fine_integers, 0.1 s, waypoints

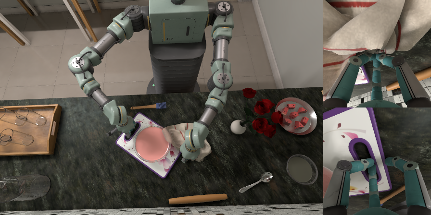R 543 -281 925, 0 1 -100, -99 -15 0, 19, tips 0 -16 142, 19 17 146, -8 -9 141. L 704 30 926, 22 -6 -97, 17 99 -2, 0, tips 0 4 146, 5 -5 146, -5 -4 146. Base. Camera 793 -67 1899, -36 -3 -93, 2 100 -4
54272,-28144,92548,-23735,20448,71,1943,0,-1592,14220,1866,1719,14576,-809,-865,14111,70390,2957,92555,2430,29027,-569,0,0,385,14637,486,-454,14638,-543,-444,14649,0,0,0

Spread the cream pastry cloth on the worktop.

54054,-29140,92148,-23707,20635,81,486,0,-259,13533,-730,-381,12678,1785,-1012,12464,70478,2988,91612,2439,29070,-569,3578,0,-2171,12824,-2479,1451,11913,2461,1461,11893,8,-2,-2
